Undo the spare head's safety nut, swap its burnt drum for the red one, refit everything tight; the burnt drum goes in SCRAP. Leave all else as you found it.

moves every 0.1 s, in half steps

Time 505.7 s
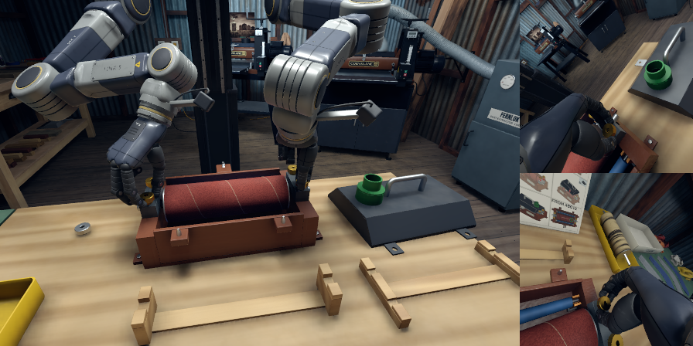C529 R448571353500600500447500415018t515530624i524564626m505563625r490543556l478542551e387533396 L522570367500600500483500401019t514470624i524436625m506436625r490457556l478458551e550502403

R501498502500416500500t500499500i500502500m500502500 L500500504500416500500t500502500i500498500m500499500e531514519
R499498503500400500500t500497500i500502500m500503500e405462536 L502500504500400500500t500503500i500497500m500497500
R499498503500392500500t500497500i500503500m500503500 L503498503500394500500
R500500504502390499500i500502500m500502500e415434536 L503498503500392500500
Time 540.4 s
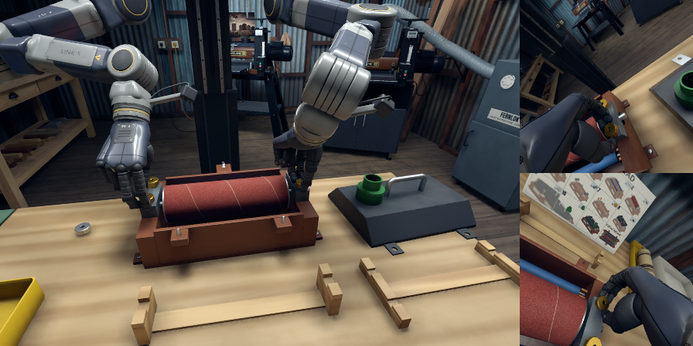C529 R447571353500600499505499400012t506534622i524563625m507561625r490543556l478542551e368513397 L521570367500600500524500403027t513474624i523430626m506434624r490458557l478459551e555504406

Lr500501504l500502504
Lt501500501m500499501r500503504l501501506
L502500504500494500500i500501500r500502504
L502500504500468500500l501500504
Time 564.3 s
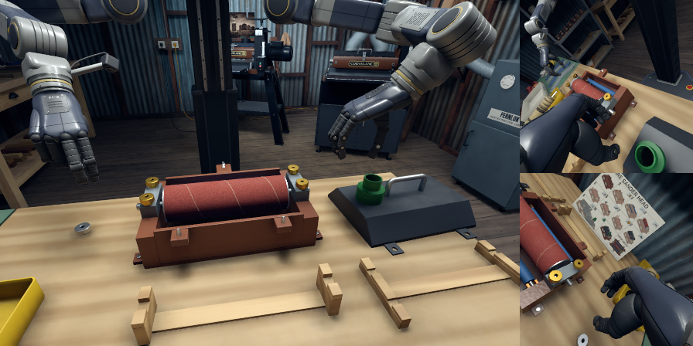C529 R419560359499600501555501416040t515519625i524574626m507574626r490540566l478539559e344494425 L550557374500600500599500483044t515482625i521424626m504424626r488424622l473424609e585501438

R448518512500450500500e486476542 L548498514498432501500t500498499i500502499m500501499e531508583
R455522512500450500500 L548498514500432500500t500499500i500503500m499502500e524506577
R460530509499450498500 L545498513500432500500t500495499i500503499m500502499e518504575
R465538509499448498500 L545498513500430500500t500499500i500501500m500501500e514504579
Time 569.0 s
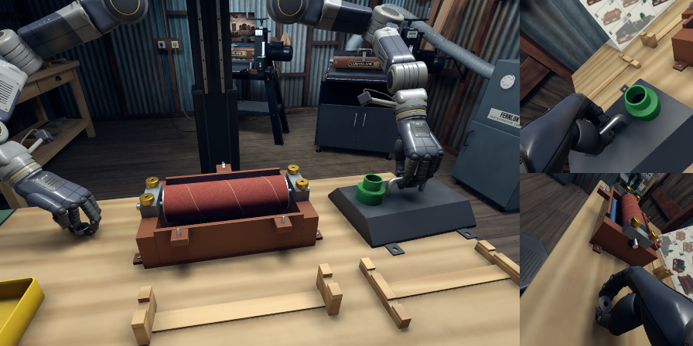C529 R405596362500600501600500493022t515528624i524564625m506565625r490542556l478542551e350518426 L581580381500600500493500600000t516460623i520447625m504452624r487453621l472450609e591503481

L500492500
L500492500
hold
hold
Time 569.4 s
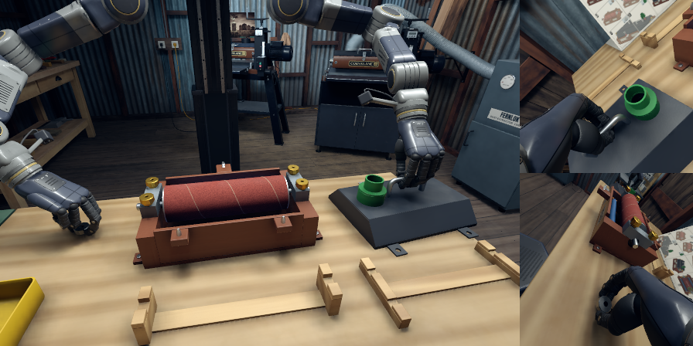C529 R405596362500600501600500493022t515528624i524564625m506565625r490542556l478542551e350518426 L581580381500600500493500600000t516459623i520447625m504452624r487453621l472450609e591503481

R499492503 L497476503
R499482503 L497452503e505468502
R498472501498502501500 L499422503500502500500e507446501
R498464501500504500500 L498394501
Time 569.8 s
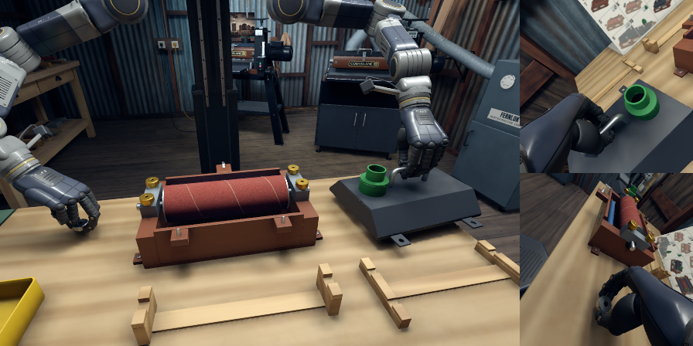C529 R405593362500600500600501492022t515528624i524564625m506565625r490542556l478542551e349516427 L581571381500600500494500600000t516459623i520447625m504452624r487453621l472450609e592497482

R499454503500508500500 L489380500t500487495r501501500l499501500
R497444503500510500500e484468509 L476382500500502500500e503436501
R500438504499512498500e483464512 L450402496e501440487
R502434505499514498500e485464516 L422426491500502500500e500450471
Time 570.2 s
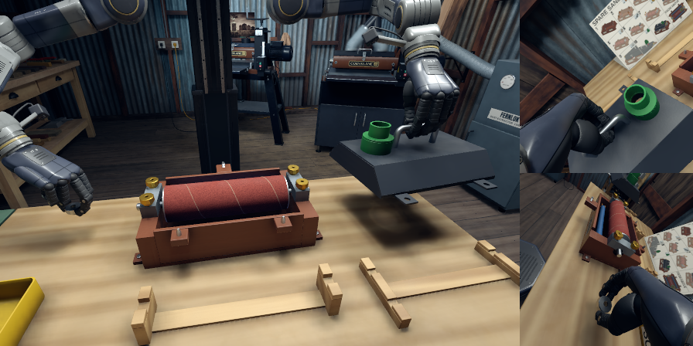C529 R405581362500600500599500485022t515528624i524564625m506565625r490542556l478542551e346510429 L576547380500600500495500600000t515459623i520447625m504452624r488453622l471451609e592483482

R505434511500518500500e485462520 L398456487500502500500e502464455
R510436517500520500500e485460524 L384480486500502500500e502478436
R519442527500522500500e485462529 L380492486500502500500l501501499e501488420
R525448535500524500500e488460532 L380494486500502500500e496494409
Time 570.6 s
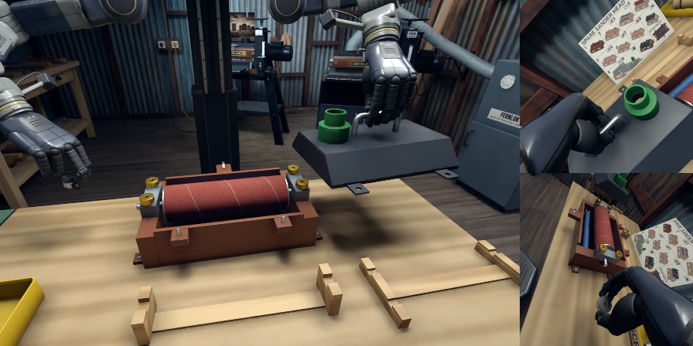C529 R407567366500600500595501470022t515528624i524564625m506565625r490542556l478542551e342501435 L551542377500600500497500600000t516459623i520447625m504452624r488453622l471451609e592478469

R530458543499522498500e490462531 L381494488e489498398
R535466548499520498500 L380494486498502501500e482500392
R535476548500516500500 L380494486e470500384
R532484547500512500500 L380494486501502502500e454504378
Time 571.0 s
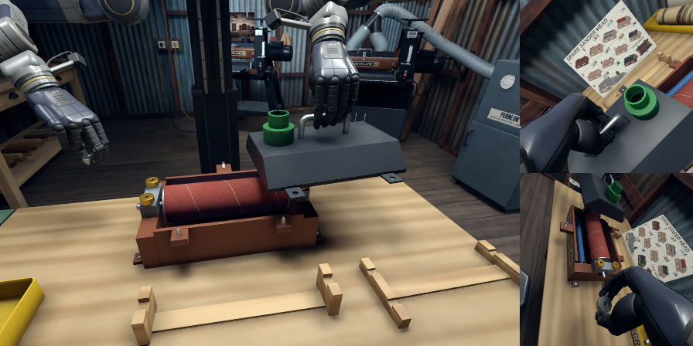C529 R415560375500600500590500456022t515528624i524564625m506565625r490542556l478542551e340492441 L525541373500600500498500600000t516459623i520447625m504452624r488453622l471451609e588477446

R526490539499508498500 L382494485e439502378
R521494532499506498500 L382494485500502500500e428500383
R515496524500504500500 L382494487e418502392
R512496517500502500500 L388494489e413506405
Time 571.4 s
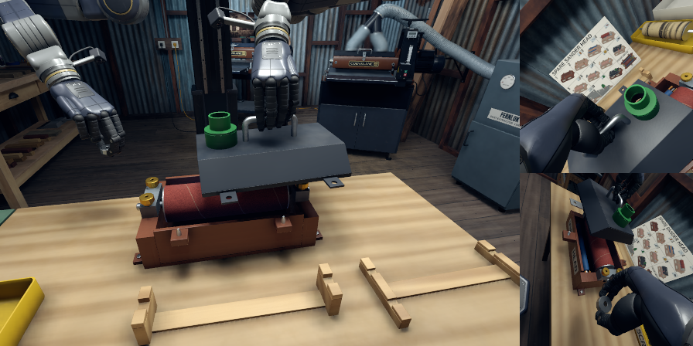C529 R420558382500600499587500452022t515528624i524564625m506565625r490542556l478542551e340489444 L499541369500600500499500600000t516459623i520447625m504452624r488453622l471451609e573478420

R507498510 L409500493e424508429
L432506495e438506451
L462518498498502501500e461514472
L483528501t499488496i500509497m500502499r500502499l502501500e483518486
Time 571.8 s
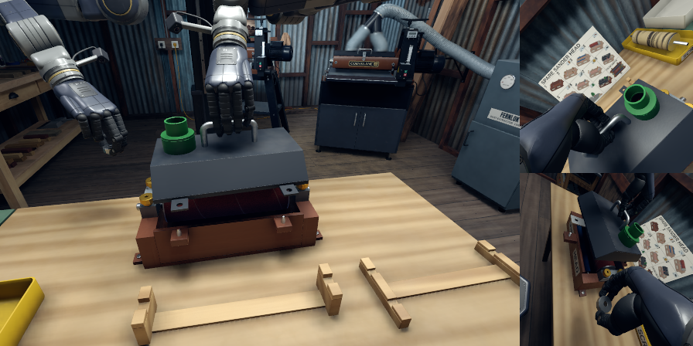C529 R420558383500600500587500451022t515528624i524564625m506565625r490542556l478542551e340489444 L483544367501600500500500600000t516459623i520447625m504452624r488453622l472451609e560480408

L495534504e495520494
L501530502e498518496
L501516502e499510498
Le497502499
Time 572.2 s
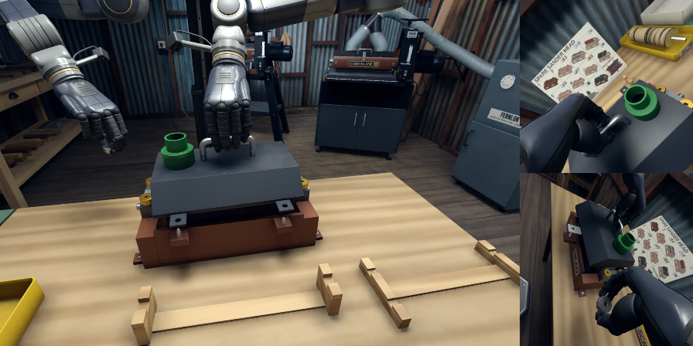C529 R420558383500600500587500451022t515528624i524564625m506565625r490542556l478542551e340488444 L482551367500600500500500600000t515460624i521447625m504452624r488453622l472451609e559484407

R502498504500502500500
hold
hold
Lt499487495l500501500
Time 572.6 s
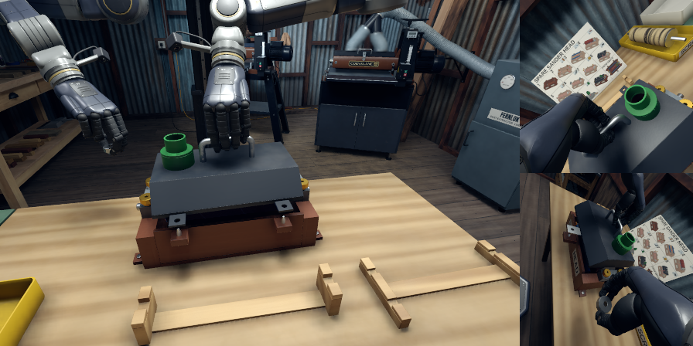C529 R420558383500600500587500451022t515528624i524564625m506565625r490542556l478542551e340488444 L482551367500600500500500600000t515460624i521447625m504452624r488453622l472451609e559484407

hold
L504496505
L504498505
hold
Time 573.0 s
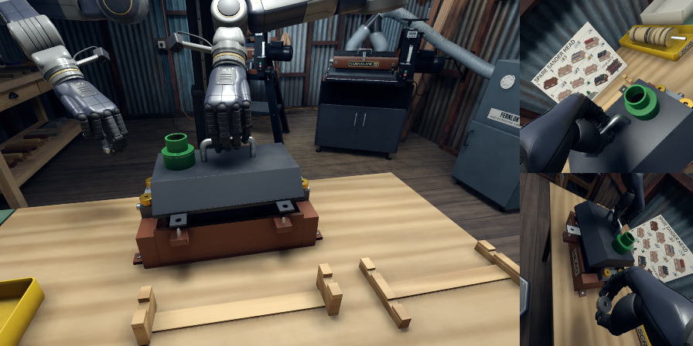C529 R420558383500600500587500451022t515528624i524564625m506565625r490542556l478542551e340488444 L482551367500600500500500600000t515460624i521447625m504452624r488453622l472451609e559484407

L502496504
hold
hold
L502502504500502500500
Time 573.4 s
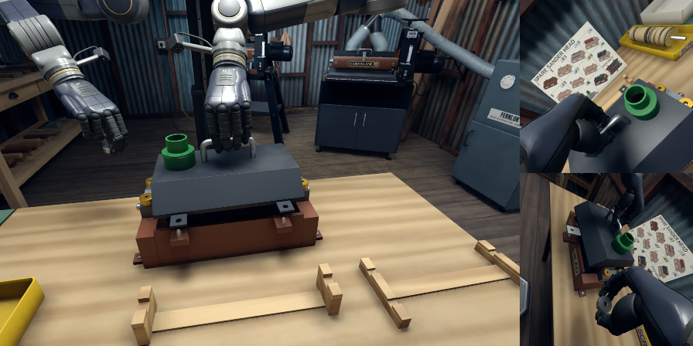C529 R420558383500600500587500451022t515528624i524564625m506565625r490542556l478542551e340488444 L482551368500600500500500600000t515460624i521447625m504452624r488453622l472451609e559485407

L502510504
R503498503 L502514504501502502500m500503498
L501514502501502502500
L503512503500502500500
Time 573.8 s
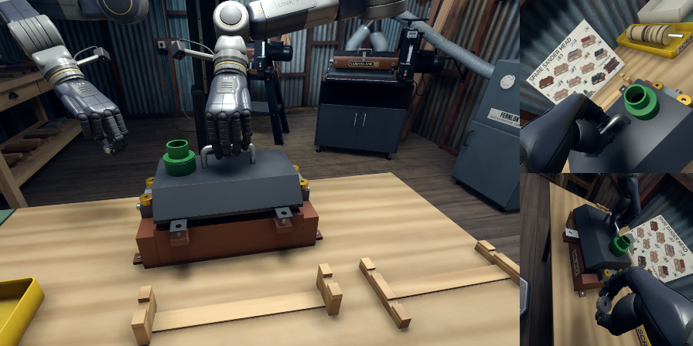C529 R421558383500600500587500451022t515528624i524564625m506565625r490542556l478542551e340488443 L482555368499600500502500600000t515460624i521447625m504452624r488453622l472451609e559487407

L502512504e495504498
L502510504e497504497
L502510504e497506499
Le497504499
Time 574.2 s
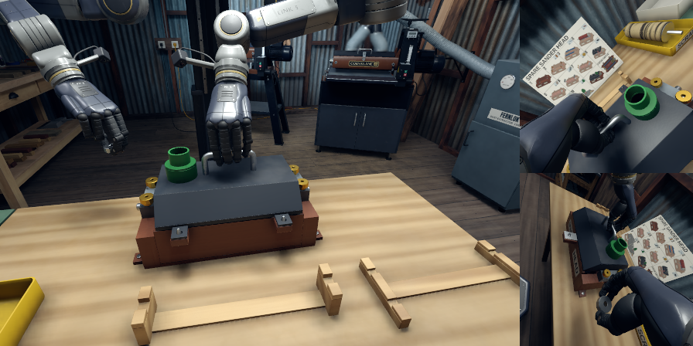C529 R421558383500600500587500451022t515528624i524564625m506565625r490542556l478542551e340488443 L482559368500600500502500600000t515460624i521447625m504452624r488453622l472451609e559489407

hold
R501498502 Lm501501500
L501498502
L502494504
hold
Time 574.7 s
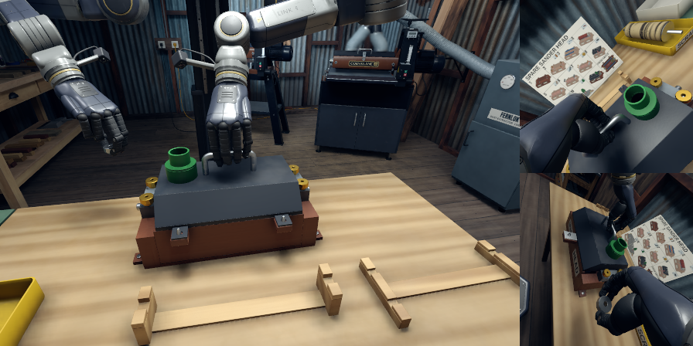C529 R420558383500600500587500451022t515528624i524564625m506565625r490542556l478542551e340488443 L482558368500600500502500600000t515460624i521447625m504452624r488453621l472451610e559489407

hold
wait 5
Lt499488496l501502499
L501500502t499494498i500504498r500501500l500501500
L501502502t500501500i500499500m500499500r500499500l500499500
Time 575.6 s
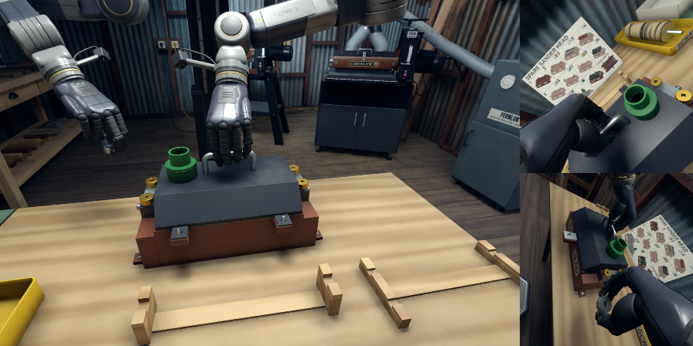C529 R421558383500600500587500451022t515528624i524564625m506565625r490542556l478542551e340488443 L482559368500600500503500600000t515460624i521447625m505452624r488453622l471451610e559489407

L501502502t500501500i500498500m500498500r500498500l500498500
Lt500503500i500497500m500496500r500496500l500497500
Lt500504500i500496500m500495500r500496500l500496500
Lt500509500i500491500m500487501r500486500l500489500
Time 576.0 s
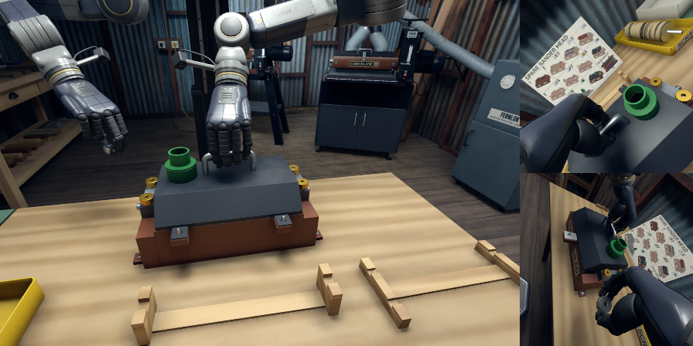C529 R420558383500600500587500451022t515528624i524564625m506565625r490542556l478542551e340488443 L482559367500600500503500600004t515464624i521443625m505448624r488449621l472447609e559489407

L502500504t500515500i500485500m500484500r500483500l500480500
Lt500512500m500484501l500485500
Lr500489500l500491500
Ll501494500
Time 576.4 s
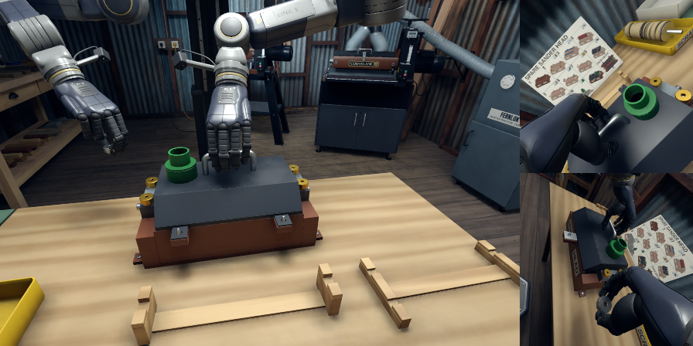C529 R420558383500600500587500451022t515528624i524564625m506565625r490542556l478542551e340488443 L482559368500600500502500600032t515477624i521429625m504430625r488431621l471430610e559489407

Lm500498500r500496500
hold
hold
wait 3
Rt503518495m500491497r499501500 L502488504
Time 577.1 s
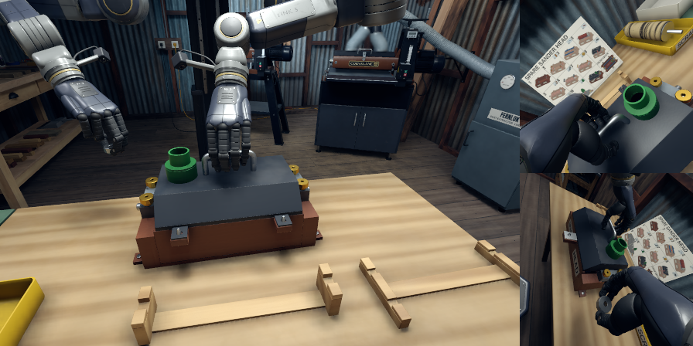C529 R420558383500600500587500451022t515528624i524564625m506565625r490542556l478542551e340488443 L482559368500600500502500600034t515477624i521429625m504429625r488428621l472426610e559489407

L502470504
L506448504
L513430505e512456512
R510498507500490500500 L538438511500498500500e537456529
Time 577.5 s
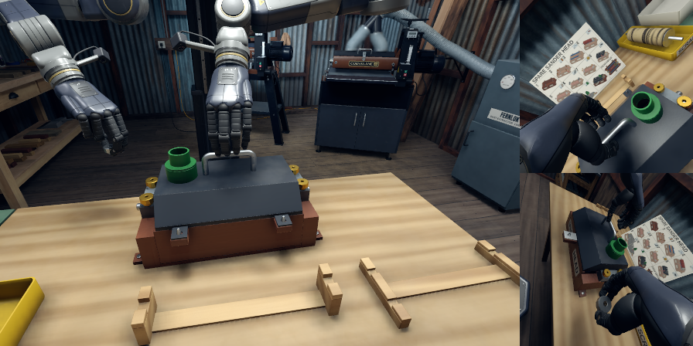C529 R420558383500600500587500451022t516528624i524564625m506565625r490543556l478542551e340489443 L483549368500600500502500600034t515477624i521429625m504429625r488428621l472426610e561483409

R525500511500476500500 L567462522e560474550
R542504514498456501500 L594482528500498500500e577484573
R557506518499434503500 L611492531500498500500e585486596
R559504519501420502500 L618494532500496500500e583490612
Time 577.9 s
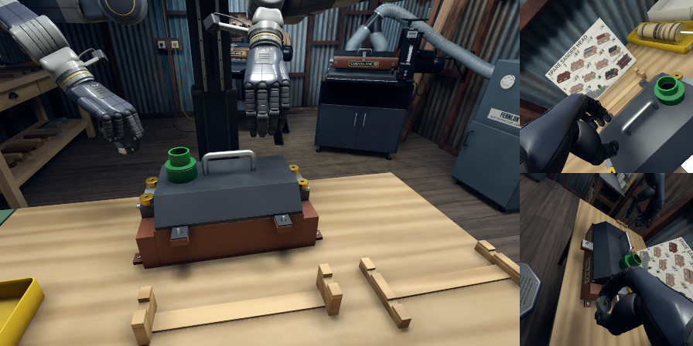C529 R428559385500600499598500481022t516528624i524564625m506565625r490543556l478542551e342493433 L502543373500600500501500600034t515477624i521429625m504429625r488428621l472426610e577478424

R557504518500414500500 L617496535e570492622
R554504517500414500500 L615496536500498500500e560492633
R552502518500414500500 L615496536500496500500e544492636
R549500515500412500500 L617496535e526488635
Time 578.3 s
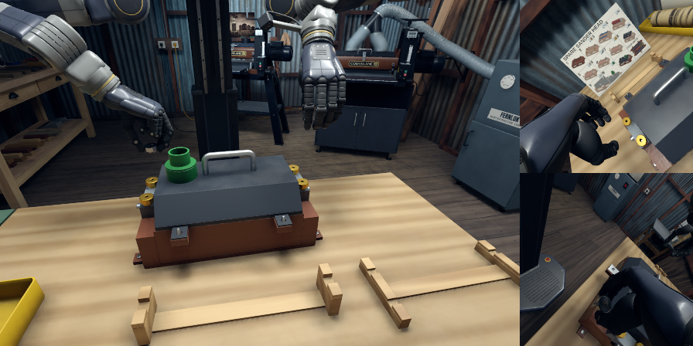C529 R441560389500600500589500546022t516528624i524564625m506565625r490543556l478542551e352498410 L527542380500600500498500600034t515477624i521429625m504429625r488428621l472426610e590476454

R546502514500412500500 L619496534500496500500e511488631
R548502514500414500500t501517495 L613496532e499488619
R548500514500414500500 L606496531500498500500
R545500513500414500500e607496426 L584496526
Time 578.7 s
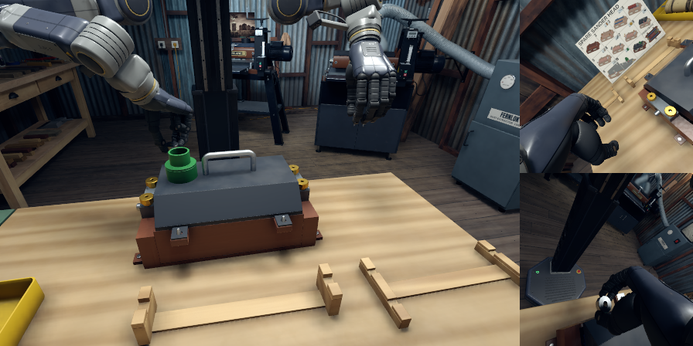C529 R451561392500600500541500591022t516528624i524564625m506565625r490543556l478542551e372500389 L552542388499600500496500600034t515477624i521429625m504429625r488428621l472426610e591474481

R545500513500414500500e614490436 L557496518499498498500
R545500513500414500500e615492448 L532498512
R545498513500414500500e618492460
R547498512500414500500e623490471
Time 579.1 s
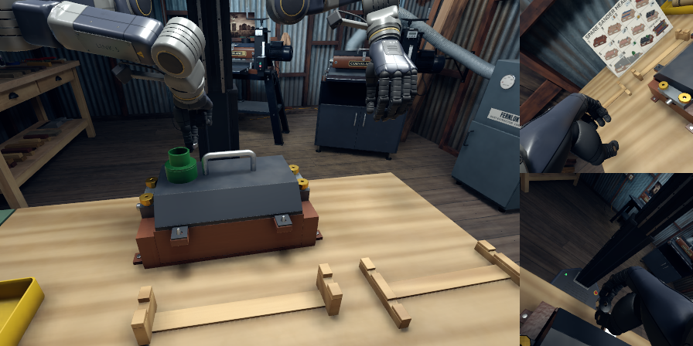C529 R461561394500600500477500597022t516528624i524564625m506565625r490543556l478542551e398498378 L561542390500600499495501600034t515477624i521429625m504429625r488428621l472426610e589474488

R548500514499414498500e623482482
R549500515499414498500e621462491
R549500515498414501500e622448502
R543508513500416500500e611460512
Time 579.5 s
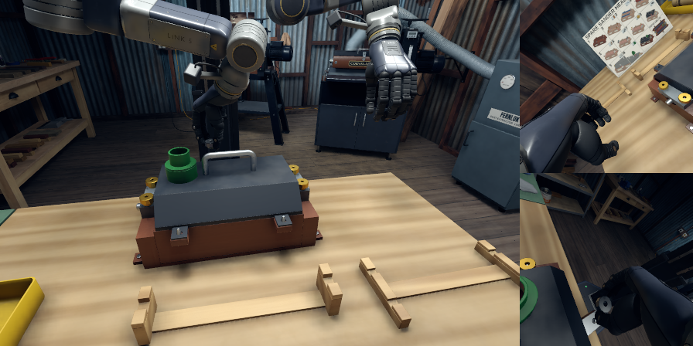C529 R473561397500600500422500562022t516528624i524564625m506565625r490543556l478542551e424491376 L561542390500600499495500600034t515477624i521429625m504429625r488428621l472426610e589474488

R533522509499420498500e585484514
R519530507499434498500t500517495i499492498e559500513
R506532504500454500500
R498522501500474500500
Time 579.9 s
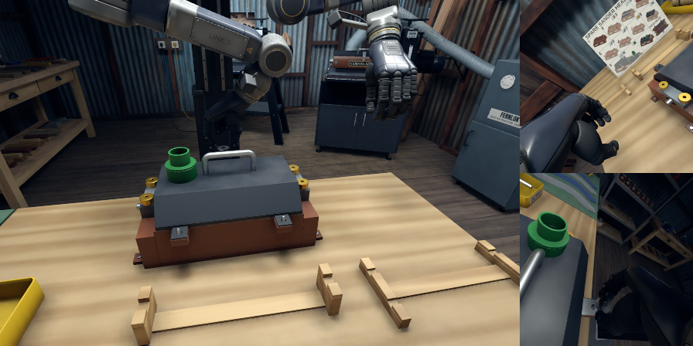C529 R478567398500600500401500517022t515528624i525564625m506565626r490543556l478542551e438489379 L561542390500600499495501600034t515477624i521429625m504429625r488428621l472426610e589474488

R496508502
R497500503499498498500
hold
R498498501
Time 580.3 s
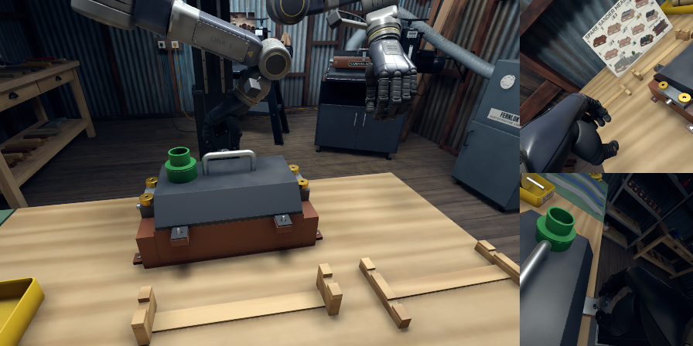C529 R478568398500600500401500512022t515528624i525564625m506565626r490543556l478542551e438490379 L561541390500600499495500600034t515477624i521429625m504429625r488428621l472426610e589474488

hold
hold
R496500500 L494498501
R494500501
hold
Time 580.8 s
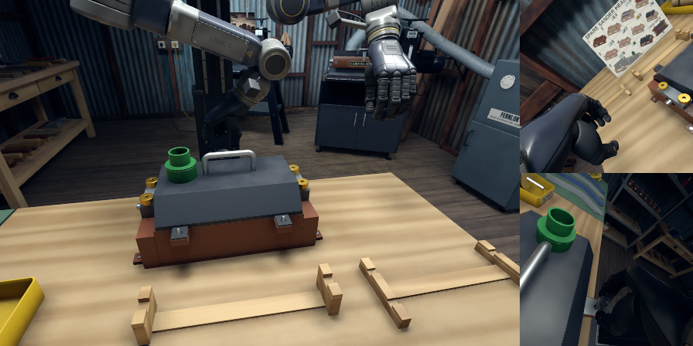C529 R478568398500600500401500513022t515528624i525564625m506565626r490543556l478542551e438490379 L560541390500600499495501600034t515477624i521429625m504429625r488428621l472426610e590474487

hold
R498498501
R498500501
R498508501
R497518503501500502500
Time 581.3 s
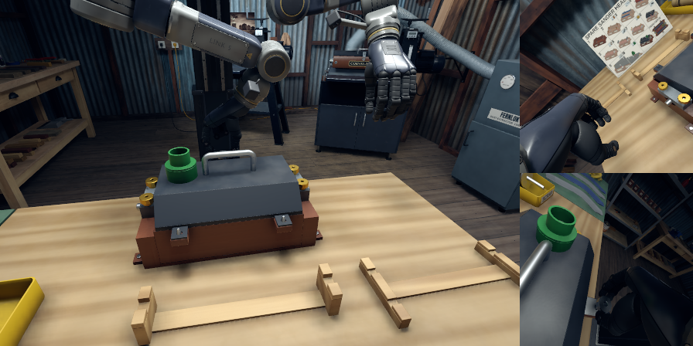C529 R478570398500600500401500513022t515528624i525564625m506565626r490543556l478542551e438490379 L560541390500600499495501600034t515477624i521429625m504429625r488428621l472426610e590474487

R497520503
R498516501500506500500
R498510501499536498500e488510497
R496502502499568498500t502517495i498492498e470512492
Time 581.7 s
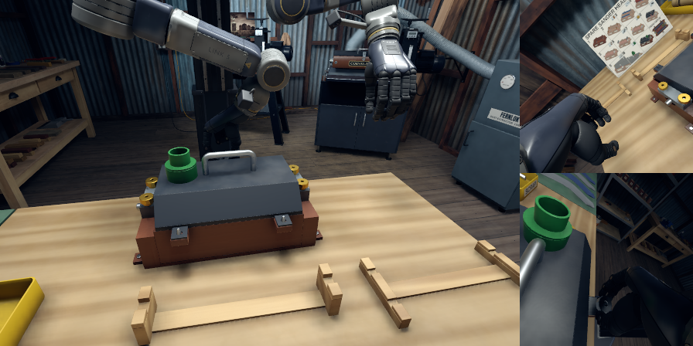C529 R477573398500600500405500531022t514528624i525564625m506565626r490543556l478542551e438493379 L560541390500600499495501600034t515477624i521429625m504429625r488428621l472426610e590474487

R497500503499590498500
R497500503500602500500e435524488
R497500503502608499500
R497500503500610500500e409518493
